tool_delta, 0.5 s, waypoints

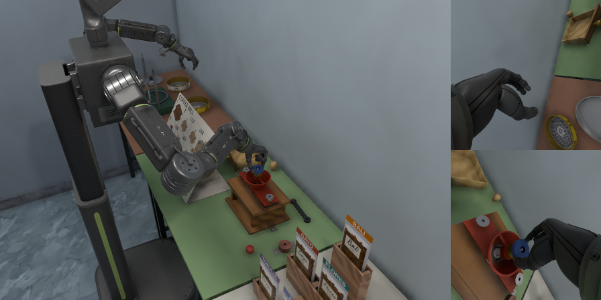R 78 850 1102, 14 97 -19, 77 2 64, 22, tips 12 15 105, 12 62 105, 5 38 52, -8 35 47, -18 35 43. L -210 725 1752, 4 95 29, -99 0 14, 35, tips 13 -15 104, 20 -63 105, 6 -63 105, -8 -34 56, -18 -33 50. Base. Camera 1058, -3 57 82, 100 5 0

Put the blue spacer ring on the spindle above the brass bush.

R505499520500500500485t502513498i501488498m500500501r500500500l500500500 L500500500501500500501t500500500i500500500r500500499l500500499 B500500500
